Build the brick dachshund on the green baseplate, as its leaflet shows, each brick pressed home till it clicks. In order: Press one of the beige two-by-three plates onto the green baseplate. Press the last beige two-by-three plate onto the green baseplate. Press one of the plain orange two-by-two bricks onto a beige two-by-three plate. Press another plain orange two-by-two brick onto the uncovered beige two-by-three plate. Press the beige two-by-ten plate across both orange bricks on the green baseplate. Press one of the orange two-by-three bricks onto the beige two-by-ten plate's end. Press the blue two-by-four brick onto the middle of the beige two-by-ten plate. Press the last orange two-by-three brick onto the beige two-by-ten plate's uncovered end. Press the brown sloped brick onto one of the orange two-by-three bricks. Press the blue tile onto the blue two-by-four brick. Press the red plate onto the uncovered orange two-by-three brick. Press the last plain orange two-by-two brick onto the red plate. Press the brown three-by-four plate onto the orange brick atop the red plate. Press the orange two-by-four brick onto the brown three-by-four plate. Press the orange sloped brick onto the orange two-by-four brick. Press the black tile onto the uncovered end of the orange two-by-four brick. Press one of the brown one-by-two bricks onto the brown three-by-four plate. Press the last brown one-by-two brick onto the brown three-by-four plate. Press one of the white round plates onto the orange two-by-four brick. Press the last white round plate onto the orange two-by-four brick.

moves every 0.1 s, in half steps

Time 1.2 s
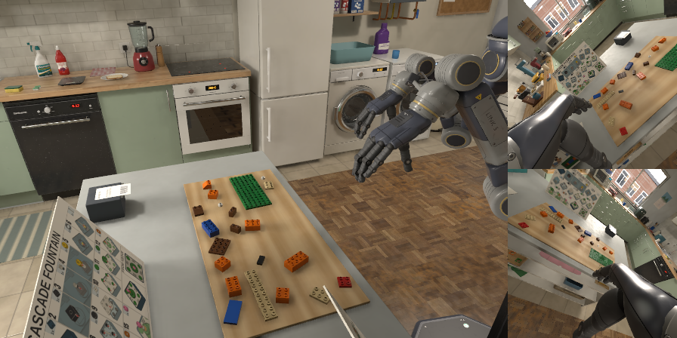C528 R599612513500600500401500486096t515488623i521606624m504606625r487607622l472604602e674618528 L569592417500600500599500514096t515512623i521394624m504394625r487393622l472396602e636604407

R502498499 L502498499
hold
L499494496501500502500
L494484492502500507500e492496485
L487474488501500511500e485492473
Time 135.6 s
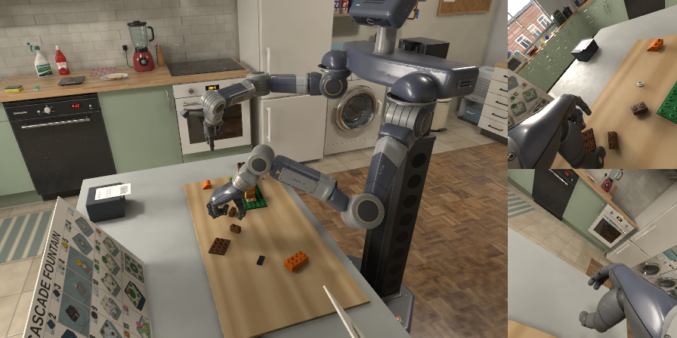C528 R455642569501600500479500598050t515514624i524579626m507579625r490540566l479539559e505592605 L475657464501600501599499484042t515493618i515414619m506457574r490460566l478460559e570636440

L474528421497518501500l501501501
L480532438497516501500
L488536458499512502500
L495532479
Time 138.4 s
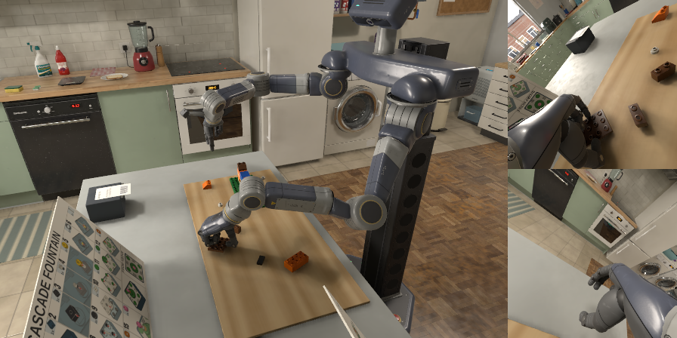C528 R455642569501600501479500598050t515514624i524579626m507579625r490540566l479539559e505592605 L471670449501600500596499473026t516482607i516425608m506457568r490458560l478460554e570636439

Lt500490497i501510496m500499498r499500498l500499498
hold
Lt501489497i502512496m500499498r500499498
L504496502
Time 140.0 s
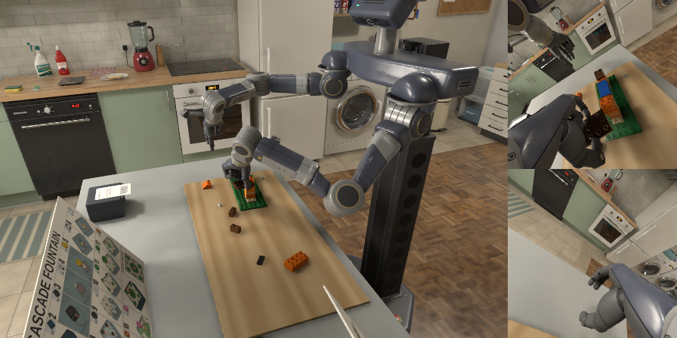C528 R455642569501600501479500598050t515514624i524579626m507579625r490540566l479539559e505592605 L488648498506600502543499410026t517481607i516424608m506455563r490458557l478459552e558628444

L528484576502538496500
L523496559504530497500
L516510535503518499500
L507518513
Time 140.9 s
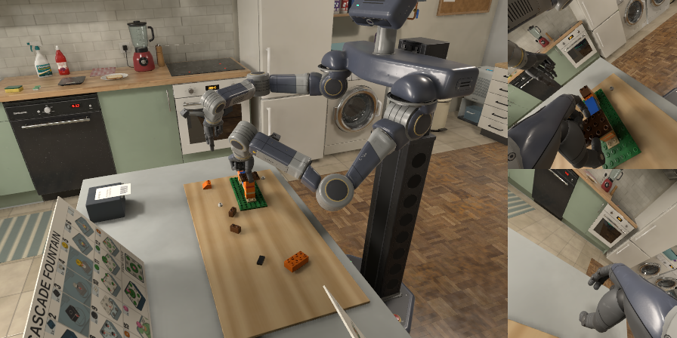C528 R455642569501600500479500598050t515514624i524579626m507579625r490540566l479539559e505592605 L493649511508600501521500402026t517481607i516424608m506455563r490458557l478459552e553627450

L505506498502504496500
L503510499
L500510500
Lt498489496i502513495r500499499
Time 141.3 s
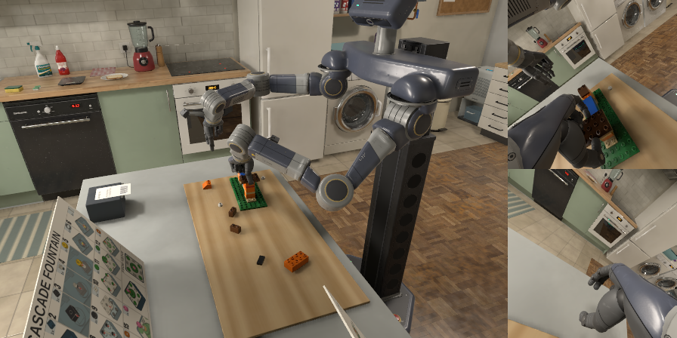C528 R455642569501600500479500598050t515514624i524579626m507579625r490540566l479539559e505592605 L493650511510599502519500402026t517481607i516424608m506455563r490458557l478459552e553628451

L502502501
hold
hold
L502508501t499487496i502515494
L503516499
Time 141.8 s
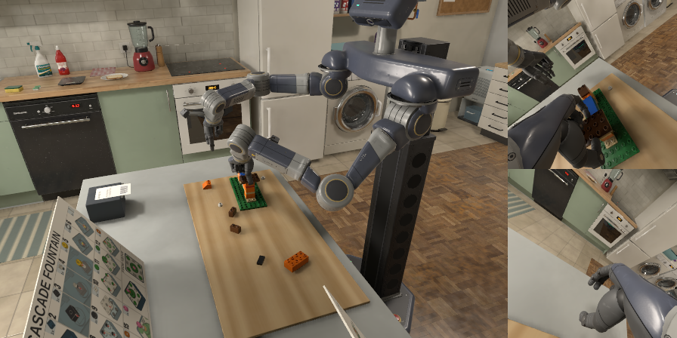C528 R455642569501600500479500598050t515514624i524579626m507579625r490540566l479539559e505592605 L493651511510600502520500402026t516481607i516425608m506455563r490457556l478459551e553628451

L503518499t499486496
L503518499
L503518499
hold
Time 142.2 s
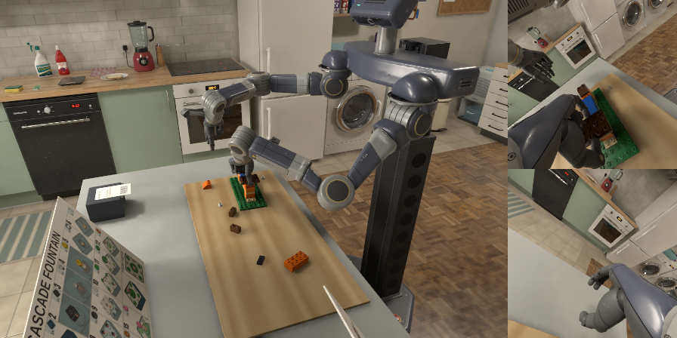C528 R455642569501600500479500598050t515514624i524579626m507579625r490540566l479539559e505592605 L493652511509600503520501402027t516482607i516424607m506455563r490457556l478459551e553628451

hold
Lt501486496i502515496
L503514499t501489498i502511498
L503508499t500496499i500504499
L503504499t500501500i500499500
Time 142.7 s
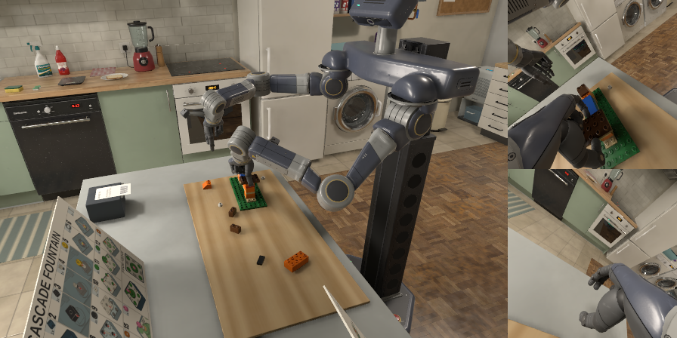C528 R455642569501600500479500598050t515514624i524579626m507579625r490540566l479539559e505592605 L493652511510600502519500402027t516482607i516424606m506455563r490457556l478459551e553628451

L503500499t499502500i499498500
L503494499t499504502i499497503
L505478494500498500500t499504504i499496506
L511462483500496500500t499504505i499496505m500501505r500502503l500500501e500484482
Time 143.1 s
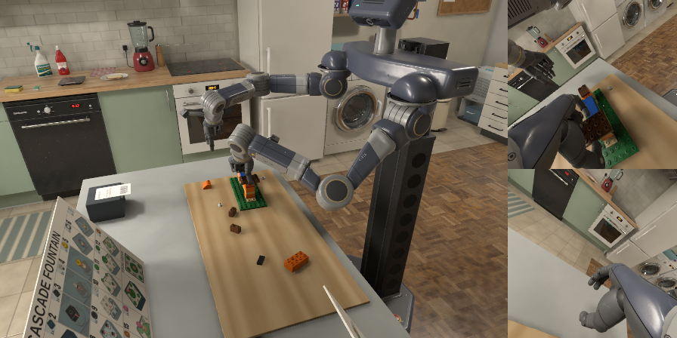C528 R455642569501600500479500598050t515514624i524579626m507579625r490540566l479539559e505592605 L493649511510599502520500402033t515486609i515420611m506455563r490457556l478459551e553628451

L523466451499492502500m500502507l501502505
L535482419501486503500i500499501m500501509r500502507l500501504
L545502397501482503500t500501500m500500506r500500504l500501502
L550516386498480504500m500499504r500501503l500500502
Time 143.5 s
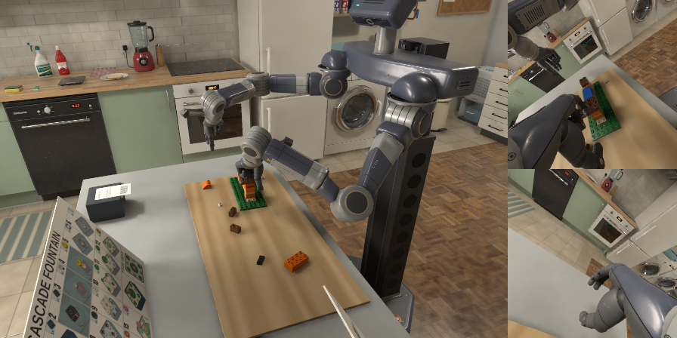C528 R455642569501600500479500598050t515514624i524579626m507579625r490540566l479539559e505592605 L501647492507600503531501405035t515488612i515418613m506457572r490459562l478460555e562631441

L551522385498480504500r500500502e585534458
L550524386496480503500m500500502l501500503e583528466
L550526386496482503500r500500502e580526476
L549526388496482503500r500500502
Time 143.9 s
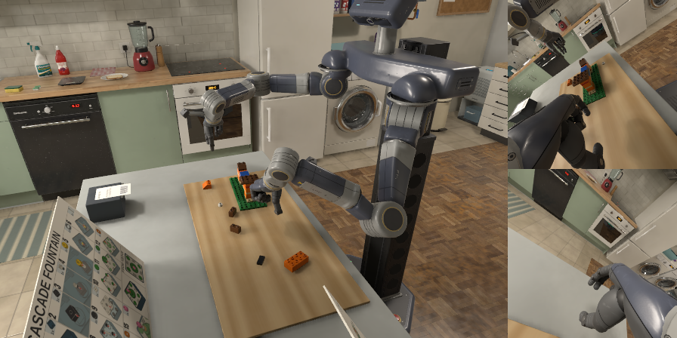C528 R455642569501600500479500598050t515514624i524579626m507579625r490540566l479539559e505592605 L511652467504600502545500411036t515488611i515418613m506457574r490459564l479460558e582638434

L549526388496480503500l500500501
L547524387497480501500
L547522392497482501500l500501501
L543522401496482503500e550506495
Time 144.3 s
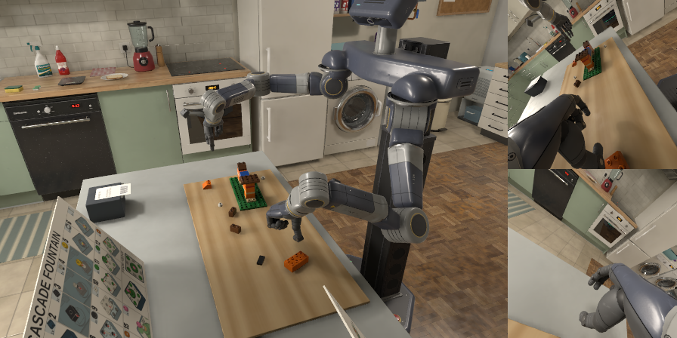C528 R455642569501600500479500598050t515514624i524579626m507579625r490540566l479539559e505592605 L521658443502600501558500418036t515488611i515418613m506457574r490459565l478461559e596643433

L535524419496486503500
L528522438497490501500
L518524466498494499500
L507522490
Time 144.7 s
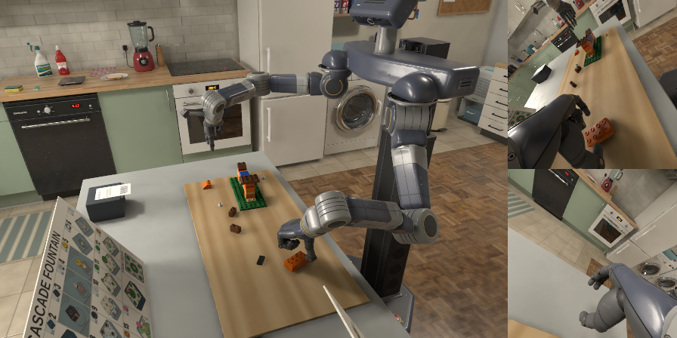C528 R455642568501600501479500598050t515514624i524579626m507579625r490540566l479539559e505592605 L526663431501600500563499423036t515488611i515418613m506457575r490459565l478461560e603644434

L502514501
hold
hold
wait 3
L500498500
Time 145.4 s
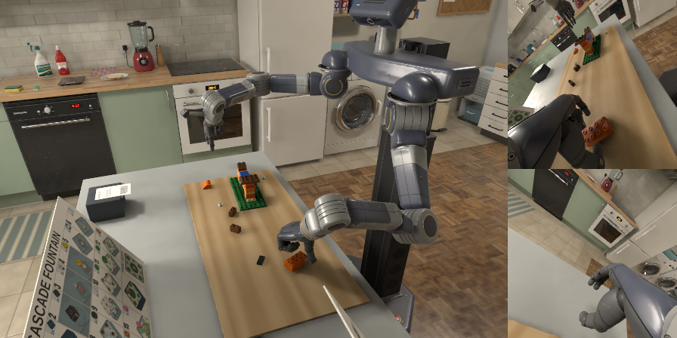C528 R455642569501600501479500598050t515514624i524579626m507579625r490540566l479539559e505592605 L526664431501600500563499423036t515488611i515418613m506457575r490459565l478461560e603645434

hold
hold
hold
L503504504501500503500t501495495i501505495
L503510506
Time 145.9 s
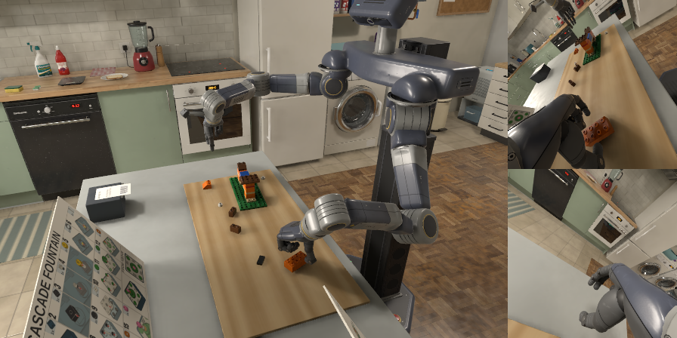C528 R455642569501600501479500598050t515514624i524579626m507579625r490540566l479539559e505592605 L526664431501600500563499423036t515488611i515418612m506457575r490459565l478461560e603645435

L504516505t501496496i501504496
L503518504499500502500t500496499i500503499
L501516503t501495500i501505500
L502512501
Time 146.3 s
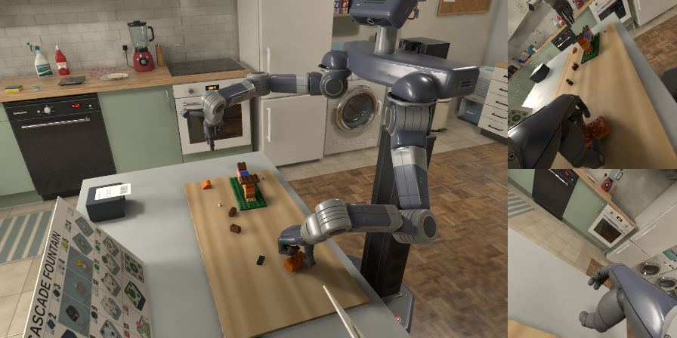C528 R455642569501600501479500598050t515514624i524579626m507579625r490540566l479539559e505592605 L526668432499600500563500423025t516481607i516426608m506457575r490459565l478461560e604647437

Lt501496500i501505500
Li500505500
Li500505500
Lt500499500i500505500
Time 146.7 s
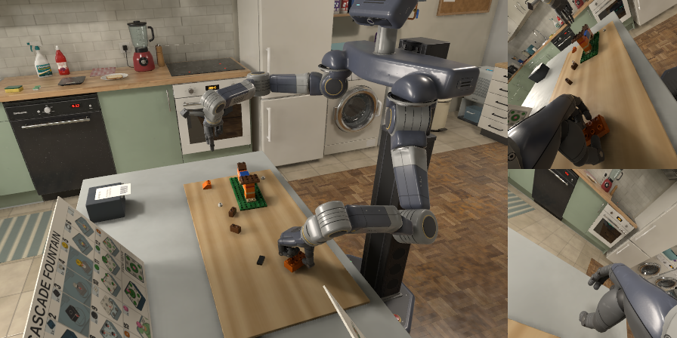C528 R455642569501600501479500598050t515514624i524579626m507579625r490540566l479539559e505592605 L526669432499600500563500423018t517477607i517432608m506457574r490459565l478461560e605647437

Lt500497500i501505500
Lt500496500i500503500
Lt500498499i500502499m500500499
Lt500497498i501504498m500500498r500500499l501499498
Lt500495498i501506498m500500497r500500498
